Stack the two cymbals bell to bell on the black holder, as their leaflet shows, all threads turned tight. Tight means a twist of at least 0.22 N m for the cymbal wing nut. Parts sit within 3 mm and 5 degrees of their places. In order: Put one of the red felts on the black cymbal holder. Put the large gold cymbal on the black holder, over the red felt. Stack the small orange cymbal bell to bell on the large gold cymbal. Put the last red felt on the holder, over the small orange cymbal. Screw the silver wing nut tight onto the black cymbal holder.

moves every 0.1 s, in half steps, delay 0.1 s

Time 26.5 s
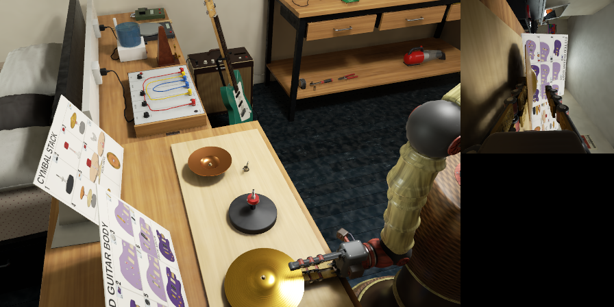C541 R540714380402500478500400500030e600611392

hold
hold
hold
hold
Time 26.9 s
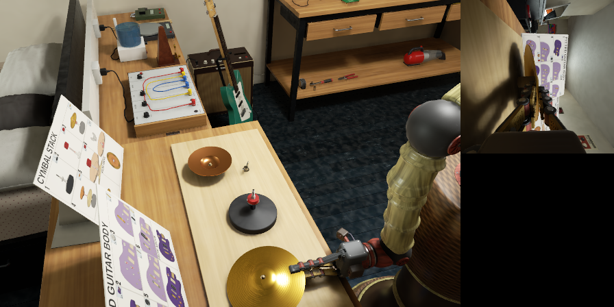C541 R540714380402500478500400500004e600611393

hold
hold
hold
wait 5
R502468503
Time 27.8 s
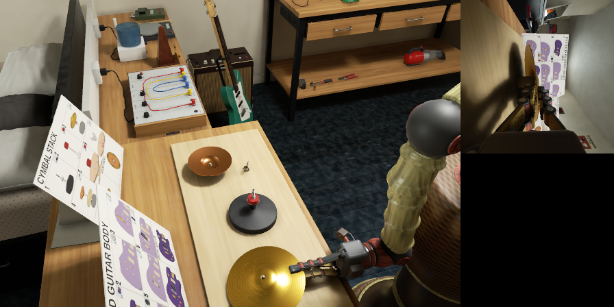C541 R540714380402500478500400500003e600610393

R501440513500502500500
R499416540499510503500
R497412572499518503500
R494418595499526503500
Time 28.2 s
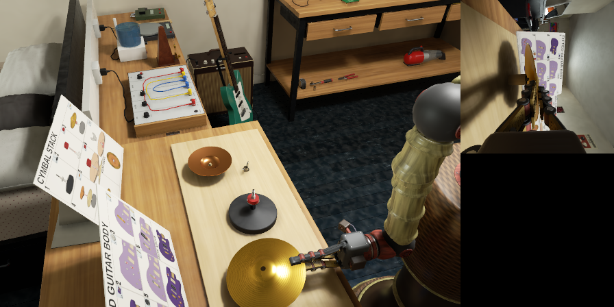C541 R540705383402502481498400500003e602600395

R490426607499528503500
R490442616499532505500
R491456625499534505500
R493480628500536504500
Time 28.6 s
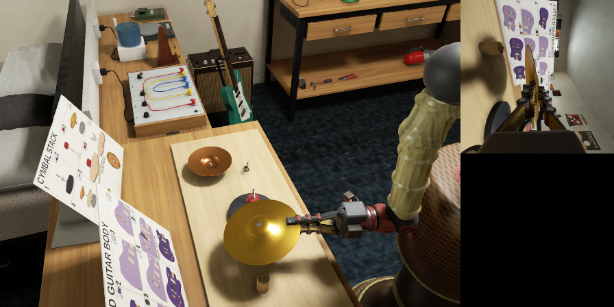C541 R538691403400502499498400500003e605586404

R493502623501534502500
R494526599501526502500
R497536569499518503500
R500526535499510503500
